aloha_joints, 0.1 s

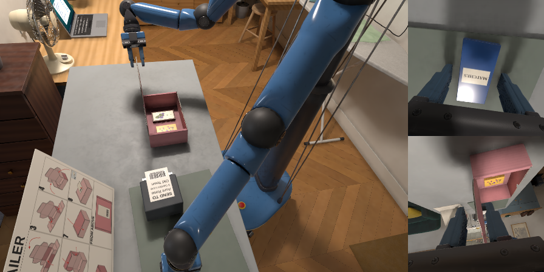R joints 18 30 65 47 -109 -99, 575 -217 190, -4 74 -67, -100 -4 2, 33. L joints 39 42 26 0 -68 -128, 507 563 22, 0 0 -100, 100 2 0, 76. Torso joints 831. Base. Camera 533 745 833, -18 -62 -76, -98 20 7
[0.684, 0.735, 0.447, 0.000, -1.181, -2.239, 0.81, 0.317, 0.518, 1.143, 0.819, -1.910, -1.736, 0.35, 0.831, 0.000, 0.000, 0.000]

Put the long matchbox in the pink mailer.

[0.683, 0.747, 0.419, 0.000, -1.166, -2.238, 0.46, 0.317, 0.519, 1.141, 0.819, -1.909, -1.736, 0.35, 0.831, 0.000, 0.000, 0.000]
